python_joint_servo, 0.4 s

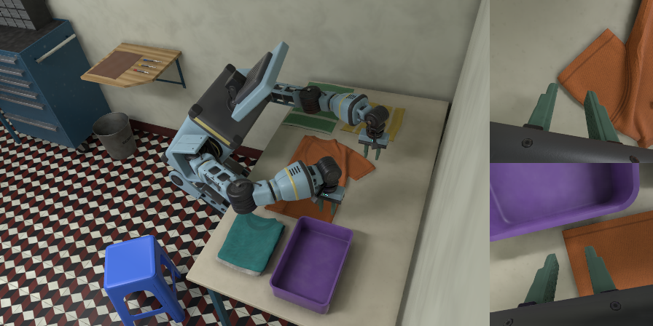R joints 140 34 -94 75 -82 98 -48, 626 -245 878, -1 -5 -100, -100 1 0, 34. L joints 136 -6 -93 16 -83 97 -68, 708 98 864, -1 -1 -100, -100 1 1, 34. Torso joints 244. Base. Camera 909 -1165 2118, -39 59 -70, 89 43 -13
right.servo_j([2.450, 0.592, -1.643, 1.307, -1.434, 1.719, -0.843])
right.gripper.move(0.034)
left.servo_j([2.369, -0.105, -1.629, 0.281, -1.444, 1.701, -1.188])
left.gripper.move(0.034)
torso.move(0.244)
base.move(0.000, 0.000, 0.000)

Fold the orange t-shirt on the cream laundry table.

right.servo_j([2.435, 0.602, -1.645, 1.326, -1.442, 1.703, -0.836])
left.servo_j([2.360, -0.061, -1.628, 0.369, -1.444, 1.684, -1.145])
